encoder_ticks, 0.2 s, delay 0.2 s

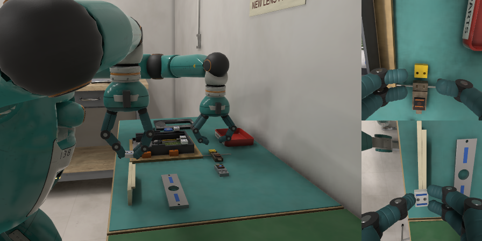R joints 106 80 -59 142 109 -92 83, 322 -188 108, 0 -1 -100, 100 8 0, 14, tips 0 -16 145, 12 15 146, -12 15 146. L joints 105 39 -67 80 -93 95 67, 556 48 33, -1 1 -100, 100 6 -1, 32, tips 0 25 130, 12 -24 130, -12 -24 130. Torso joints 406. Base. Camera 372 -767 324, 10 96 -26, 99 -10 0
3252,2962,1375,3659,3284,997,2988,14,0,-16,145,12,15,146,-12,15,146,3245,2489,1286,2953,986,3130,2805,32,0,25,130,12,-24,130,-12,-24,130,406,0,0,2048

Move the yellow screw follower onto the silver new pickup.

3252,2962,1375,3658,3284,997,2988,0,0,-10,143,12,11,145,-12,9,145,3239,2490,1284,2956,982,3124,2803,32,0,25,129,12,-23,130,-12,-24,130,406,0,0,2048
